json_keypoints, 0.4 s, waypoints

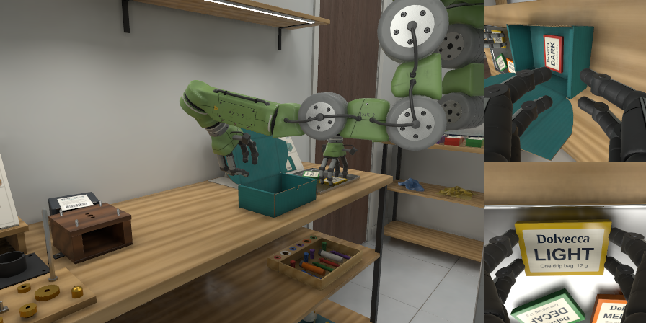R 514 -330 19, 0 0 -100, 0 100 0, 94, tips 19 -57 148, 18 53 147, -18 53 147, -18 -57 147. L 513 192 160, 0 -64 -77, 0 77 -64, 30, tips 18 23 147, 18 -23 147, -18 -23 147, -18 23 147. Base. Camera -161 911 377, 68 -71 -20, -73 -69 -1
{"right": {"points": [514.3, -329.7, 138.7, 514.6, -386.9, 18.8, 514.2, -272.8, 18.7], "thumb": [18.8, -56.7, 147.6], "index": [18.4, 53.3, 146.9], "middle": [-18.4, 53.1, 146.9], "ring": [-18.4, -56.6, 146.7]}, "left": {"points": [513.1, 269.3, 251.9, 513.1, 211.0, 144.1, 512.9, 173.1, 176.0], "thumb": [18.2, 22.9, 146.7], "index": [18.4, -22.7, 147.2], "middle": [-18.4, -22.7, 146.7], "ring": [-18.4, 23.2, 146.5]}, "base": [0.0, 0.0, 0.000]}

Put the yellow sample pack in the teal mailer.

{"right": {"points": [514.4, -327.6, 162.9, 514.8, -377.7, 43.1, 514.4, -278.6, 42.7], "thumb": [18.8, -48.7, 148.4], "index": [18.4, 36.8, 147.4], "middle": [-18.4, 36.5, 147.5], "ring": [-18.4, -36.8, 147.6]}, "left": {"points": [513.2, 269.0, 252.0, 513.2, 210.9, 144.1, 513.0, 172.7, 176.2], "index": [18.4, -22.6, 147.2], "middle": [-18.4, -23.4, 146.0], "ring": [-18.4, 23.5, 146.6]}}
